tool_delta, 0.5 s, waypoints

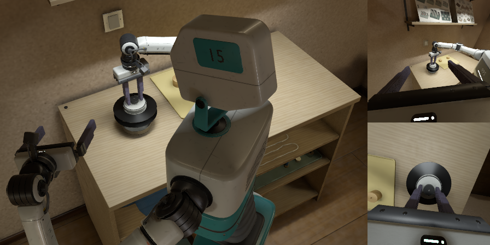R -201 1151 1275, -1 100 0, -85 -1 -52, 43. L -304 798 772, 7 30 95, 98 -18 -1, 128. Base. Camera 2114, 0 71 70, 100 1 0

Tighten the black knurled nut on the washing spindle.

R500500500500500515480 L500500500 B500500500
